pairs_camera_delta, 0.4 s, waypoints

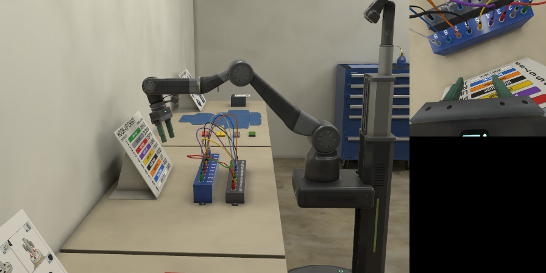R -155 2 2015, 28 95 14, -35 24 -90, 66. Base. Camera 1487, -2 -97 -25

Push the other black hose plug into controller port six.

done
